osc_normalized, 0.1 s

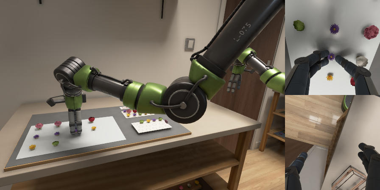R 559 -246 124, -1 0 -100, -42 91 0, 123, tips 0 -71 145, 12 70 146, -12 70 146. L 478 633 30, 0 0 -100, 100 4 0, 14, tips 0 15 145, 12 -16 147, -12 -16 146. Base. Camera -140 607 337, 90 -35 -28, -35 -94 4

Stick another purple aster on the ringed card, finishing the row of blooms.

[0.000, 0.000, 0.000, 0.000, 0.000, 0.000, -0.97, 0.000, 0.000, 0.000, 0.000, 0.000, 0.000, 0.000, 0.000, 0.000, 0.003, -0.019, 0.057, 0.000, 0.000, 0.000, 1.00, 0.000, 0.000, 0.000, 0.000, 0.006, -0.004, 0.000, 0.000, 0.000, 0.000, 0.000, 0.000]
